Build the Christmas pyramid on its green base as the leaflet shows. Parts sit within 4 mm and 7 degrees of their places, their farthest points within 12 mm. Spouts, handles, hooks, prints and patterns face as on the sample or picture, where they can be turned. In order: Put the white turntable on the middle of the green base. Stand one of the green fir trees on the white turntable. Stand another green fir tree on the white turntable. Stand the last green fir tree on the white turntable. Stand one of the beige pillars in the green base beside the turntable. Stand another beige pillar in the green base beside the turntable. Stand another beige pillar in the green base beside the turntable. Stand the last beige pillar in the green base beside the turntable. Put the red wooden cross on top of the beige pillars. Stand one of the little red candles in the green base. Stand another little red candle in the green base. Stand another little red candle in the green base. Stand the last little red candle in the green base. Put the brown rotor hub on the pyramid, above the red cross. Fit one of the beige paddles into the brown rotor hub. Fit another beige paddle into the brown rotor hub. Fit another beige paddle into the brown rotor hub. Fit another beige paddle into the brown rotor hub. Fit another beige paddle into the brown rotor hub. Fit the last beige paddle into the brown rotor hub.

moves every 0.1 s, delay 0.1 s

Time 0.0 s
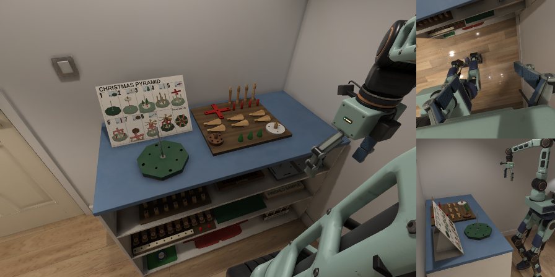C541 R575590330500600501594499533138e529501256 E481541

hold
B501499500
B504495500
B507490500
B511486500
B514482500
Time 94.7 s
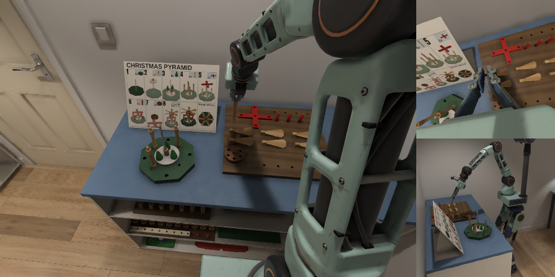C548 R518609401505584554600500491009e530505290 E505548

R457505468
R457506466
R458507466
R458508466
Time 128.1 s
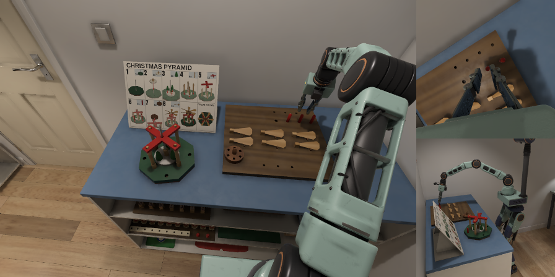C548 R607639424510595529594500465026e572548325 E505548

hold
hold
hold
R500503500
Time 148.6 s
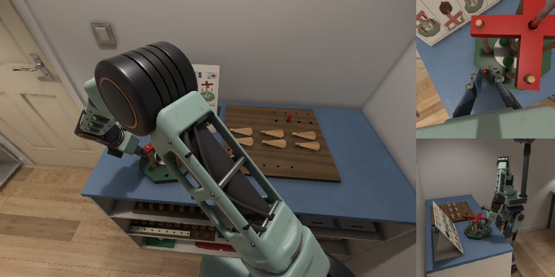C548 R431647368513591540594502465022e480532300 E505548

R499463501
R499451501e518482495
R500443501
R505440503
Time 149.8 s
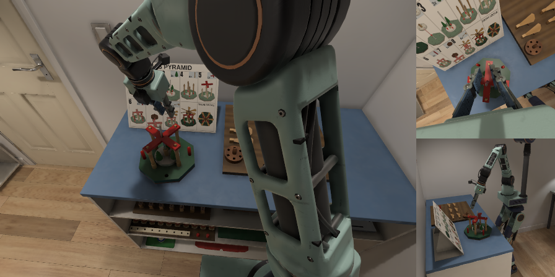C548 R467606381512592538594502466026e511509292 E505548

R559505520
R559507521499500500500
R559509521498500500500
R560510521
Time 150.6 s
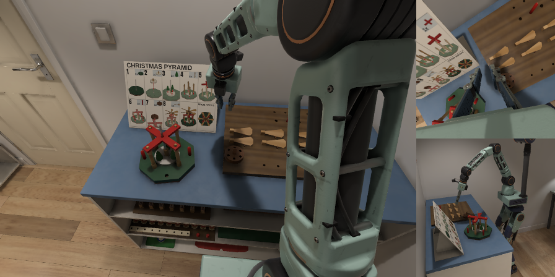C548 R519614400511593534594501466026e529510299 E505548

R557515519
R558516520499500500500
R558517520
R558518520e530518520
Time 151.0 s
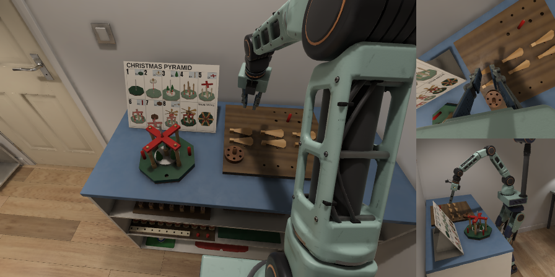C548 R545621408511594532594501466026e539516308 E505548

R556518520500500500500
R558519520499500500500
R556519520
R555519520
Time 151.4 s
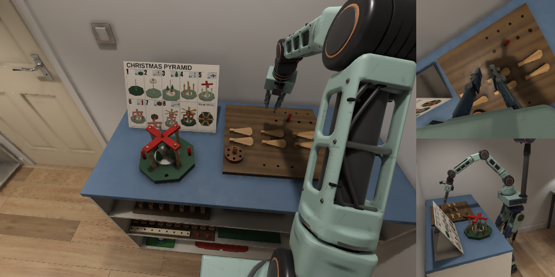C548 R570629417510595530594501466026e553526317 E505548

R554518519500500500500
R547518517499500500500
R537517513
R522514508
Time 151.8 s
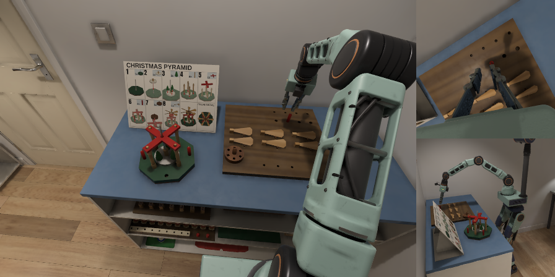C548 R590637424510595529594501466026e564540324 E505548

R512510504
R504505502
hold
hold
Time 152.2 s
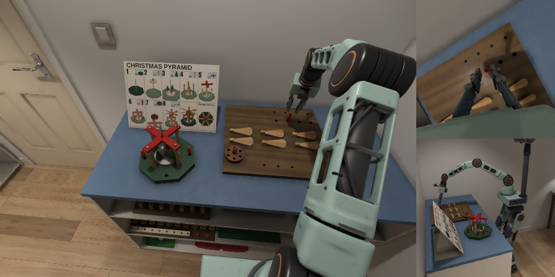C548 R594640426510595529594500466026e566543325 E505548

R499500500
hold
hold
R500503501
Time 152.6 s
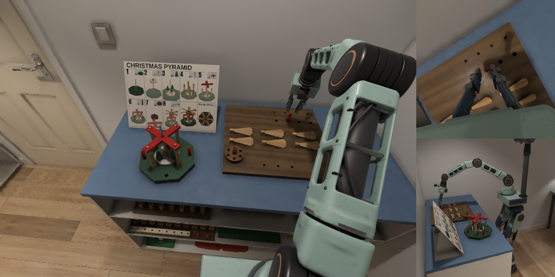C548 R594640426510595529594500466026e566543325 E505548

R500507501
R499514500
R499518500
R500520500
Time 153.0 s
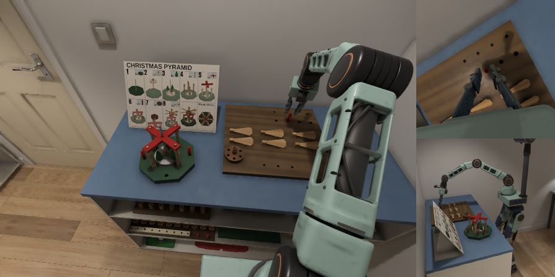C548 R594645426510595529594500466026e566546327 E505548

R500519500
R500513500
R500507500
R500504500
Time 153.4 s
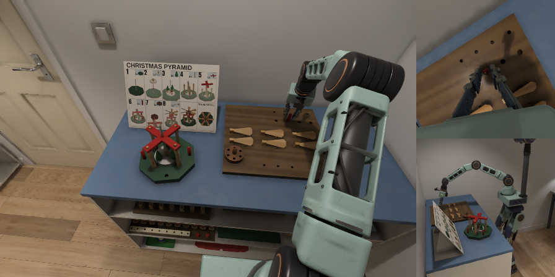C548 R594651426510595529594500466026e566548328 E505548

hold
hold
R500499500500500500474
hold
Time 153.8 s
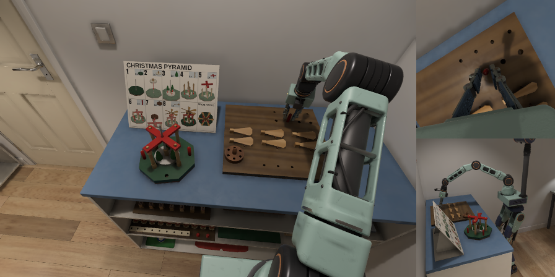C548 R594651426510595529594500466025e566549328 E505548

hold
hold
hold
hold
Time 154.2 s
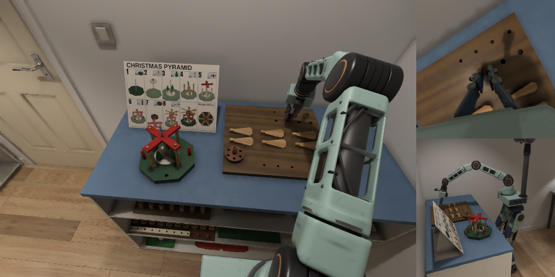C548 R594651426510595529594500466013e566549328 E505548

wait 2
R500495500
R499488499
R495481497
R488477494500499500500
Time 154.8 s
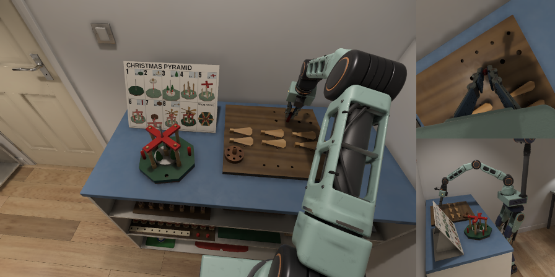C548 R593646425510595530594500466013e565545327 E505548

R474477486500497500500
R462481478499496500500
R452483473499495500500
R448485471499494500500
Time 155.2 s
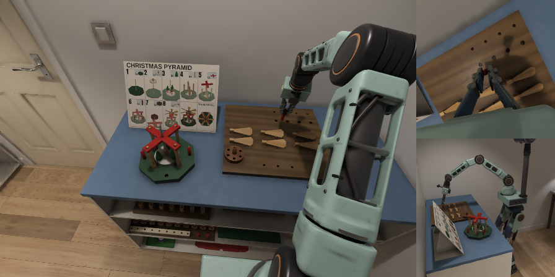C548 R577638417509595530596500471013e558531319 E505548

R446486469499494501500
R446486469499494501500e481471476
R447486470499494501500e481474476
R447486470499495500500e479477476
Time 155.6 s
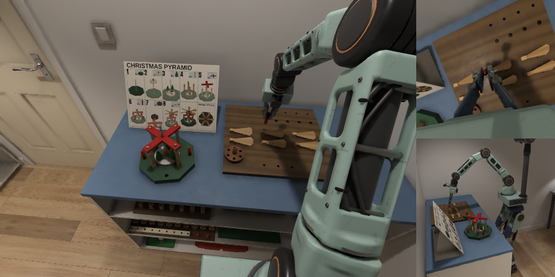C548 R554632403506595531598500480013e548517308 E505548

R447486471499495500500e479480476
R446486470499494501500e478481475
R447486470499494501500e480483475
R447486471499494500500
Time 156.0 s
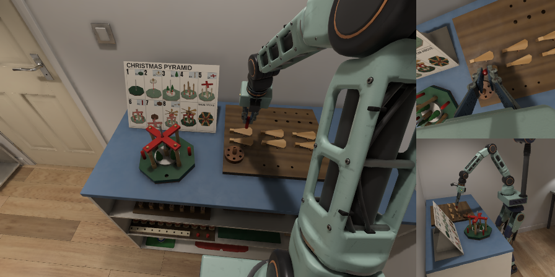C548 R530626390503595531599500489013e539509297 E505548

R446486470500494500500
R446486470500494501500
R447486470499494501500
R446487470499494500500
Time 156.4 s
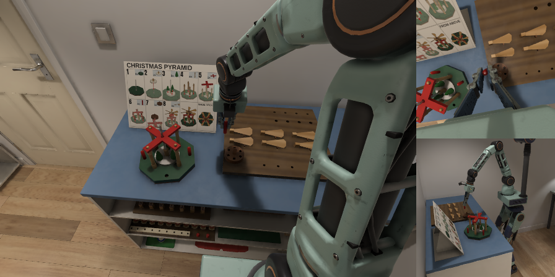C548 R507619377500595532600500498013e531504286 E505548

R446487471499494500500
R446486470499494500500
R445486470500494501500
R446489470500494501500
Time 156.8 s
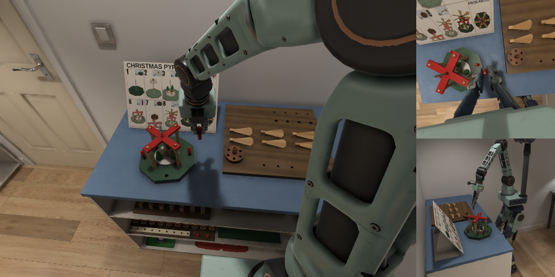C548 R483613363498595532600500506013e526501279 E505548

R446496470499494500500
R449504472499494500500
R457517476500495501500
R470529483500496501500
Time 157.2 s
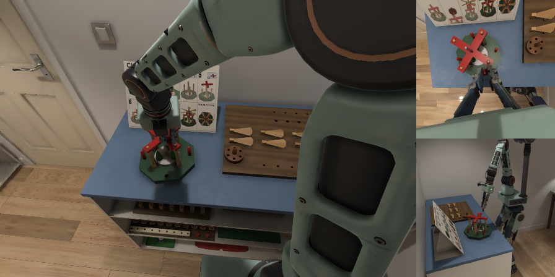C548 R462615351496595531599500514013e520502280 E505548

R482543490
R492552496
R498551498
R501542499e483514520
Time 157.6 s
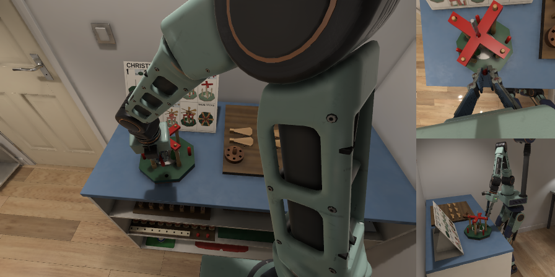C548 R456636348494595531599500517013e511508289 E505548

R502528499
R501517499
R500508499500499500500
hold
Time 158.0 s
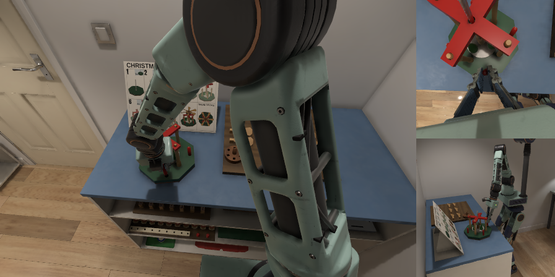C548 R456644348494595531599501517013e507511294 E505548

hold
hold
R501501501
R501504501
R501505501499500501500
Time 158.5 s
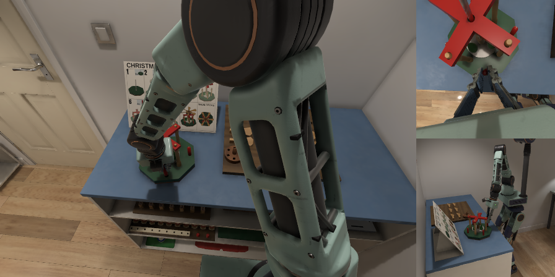C548 R457645348494595531599501517013e506512294 E505548

R500506500
R500507500
R500509500
R500510500
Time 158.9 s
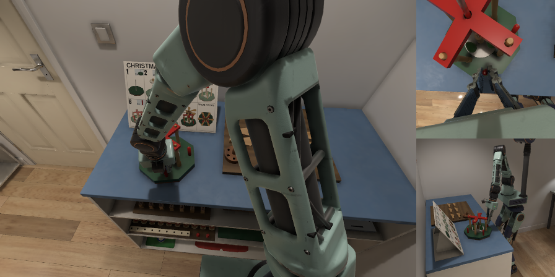C548 R457648349493595530598502517013e505513296 E505548

R500512500
R500512500
R500510500
hold
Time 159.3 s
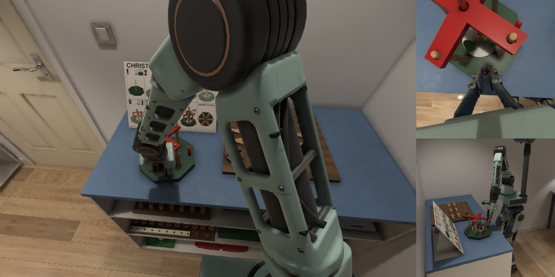C548 R456651349493595531598502517013e502514297 E505548

hold
R500505500
R500503500
R500501500
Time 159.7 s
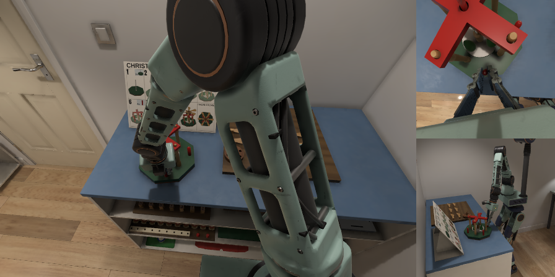C548 R456651349493595530598502517013e503514296 E505548

R500499500
R500498500
hold
hold
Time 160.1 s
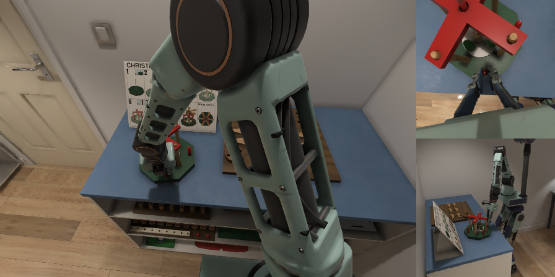C548 R457650348493595530598502517013e504514296 E505548

R500499500500500500510
R500499500500500500509
hold
hold
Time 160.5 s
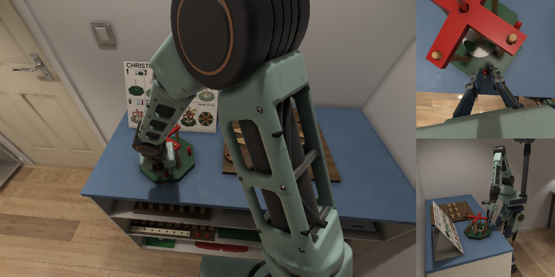C548 R457650349493595530598502517022e504514296 E505548

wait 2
R501498495
R502496489
R503493481
R505491476
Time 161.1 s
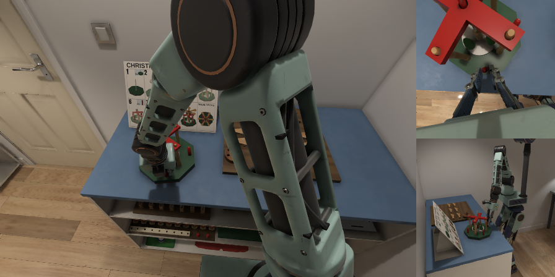C548 R457649346493595530598502517022e504513294 E505548

R508491477
R512492484499499499508
R521494497499498499500
R530494509498497499500
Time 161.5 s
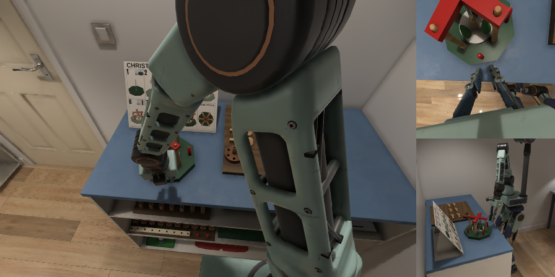C548 R462645337493595530598501519024e509507287 E505548

R537495518497496500500
R542495524497495499500
R543495525498495499500
R542495526498495499500
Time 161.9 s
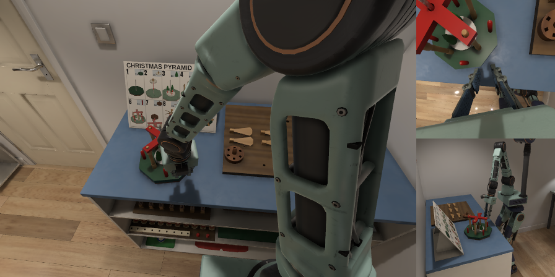C548 R479643345493596526597501525030e522506290 E505548

R543495526498495499500
R543495526498495499500
R545495527498495499500
R544496527497495499500
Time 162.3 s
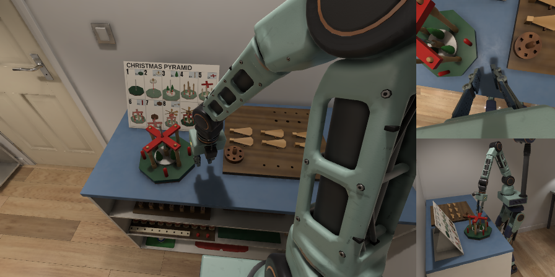C548 R498641357492597522595500532030e536507294 E505548

R543496526498495499500
R542496525498495499500
R538498523498495498500e526510510
R531502519499496499500
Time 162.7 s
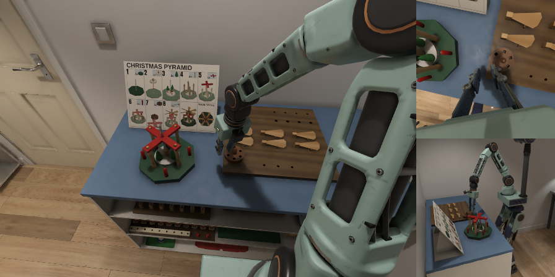C548 R517639368492598517592501539030e549511298 E505548

R520505512500498499500
R510505506500499499500
R503503502
hold
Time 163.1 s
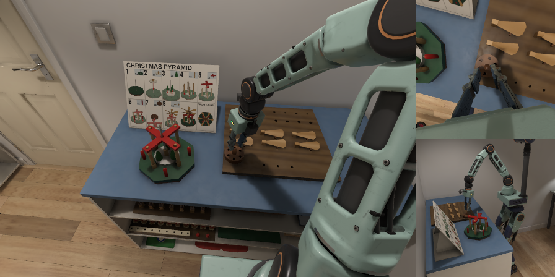C548 R524640373492598516591500542030e553513301 E505548

R500500500
hold
R500501500
R500503500
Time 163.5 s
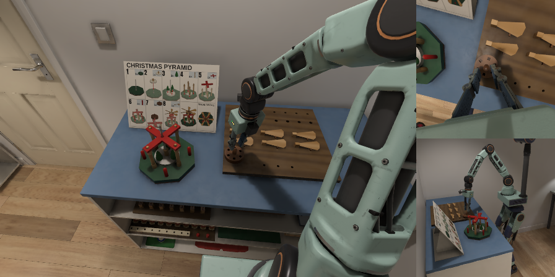C548 R524641373493598516591500542030e553513301 E505548

R500506501
R500511502
R499516502
R499517502
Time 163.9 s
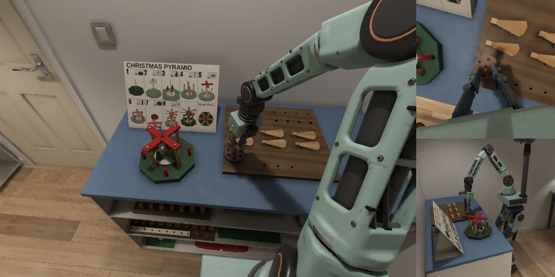C548 R524644374493598516591500542030e553514303 E505548

R500515501500500499500
R500510500
R500506499
R500503499
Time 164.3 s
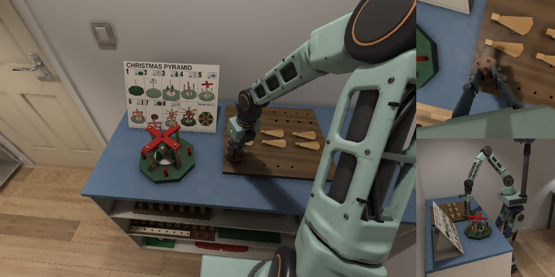C548 R524650374494598516591499542030e552517307 E505548

R500501500
hold
hold
R500500500500500500470
hold
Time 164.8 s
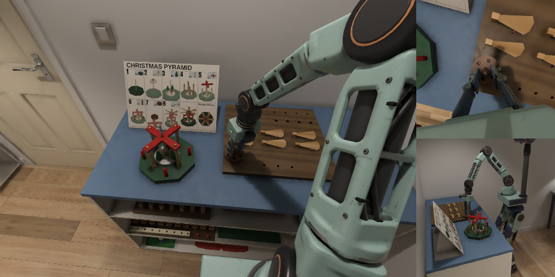C548 R524651374493598516591499542030e552517307 E505548

hold
hold
hold
hold
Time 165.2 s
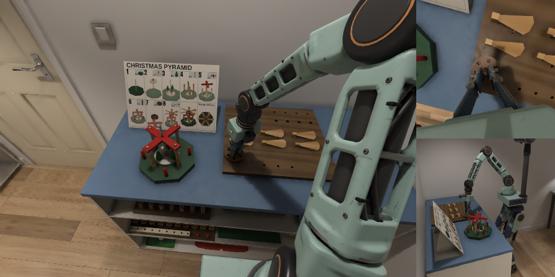C548 R524651374494598516591499542017e552517307 E505548

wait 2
R499494500
R497487500
R490477500500501500500
R482469500500502500500
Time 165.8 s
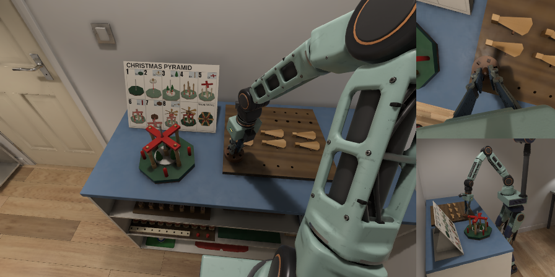C548 R523647374493598516591499542017e551515304 E505548

R472463500500504500500
R465462499499504500500
R461461499500505500500
R460462500500505501500
